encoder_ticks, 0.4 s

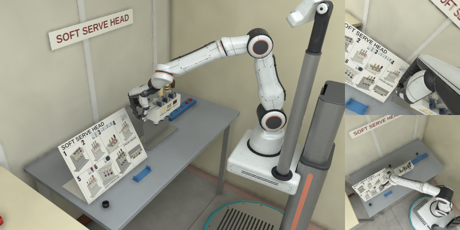R joints -26 12 106 -45 40 47, 642 224 284, 1 2 -100, 99 -13 1, 4, tips 21 46 176, 23 79 178, 9 64 89, -15 61 80, -32 60 72. Torso joints 528. Base. Camera -150 1302 1128, 41 -74 -53, -87 -50 1
1754,2180,3249,1535,2506,2588,4,21,46,176,23,79,178,9,64,89,-15,61,80,-32,60,72,528,0,0,2048

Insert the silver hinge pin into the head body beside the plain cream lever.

1771,2168,3266,1543,2494,2581,0,23,64,171,26,62,172,9,64,89,-15,61,80,-31,59,72,528,0,0,2048
